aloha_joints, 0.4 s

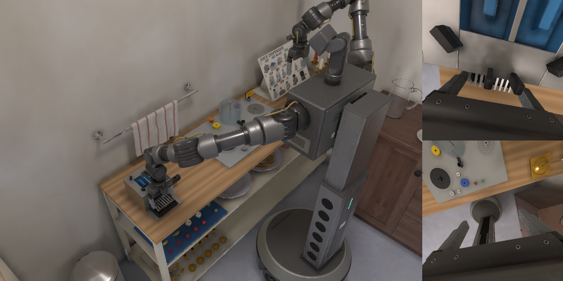R joints 149 28 -121 133 -55 38 -168, 372 -199 1177, 0 0 -100, 0 -100 0, 110. L joints 85 71 -121 72 -55 9 -82, 411 658 803, 0 0 -100, 7 -100 0, 99. Torso joints 758. Base. Camera -568 1122 2094, 59 -46 -66, -65 -76 -4
[1.479, 1.237, -2.109, 1.252, -0.965, 0.156, -1.433, 0.90, 2.606, 0.496, -2.118, 2.315, -0.962, 0.660, -2.938, 1.00, 0.758, 0.000, 0.000, 0.000]

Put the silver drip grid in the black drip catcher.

[1.457, 1.229, -2.109, 1.240, -0.944, 0.160, -1.431, 0.86, 2.606, 0.496, -2.118, 2.316, -0.962, 0.660, -2.938, 1.00, 0.758, 0.000, 0.000, 0.000]
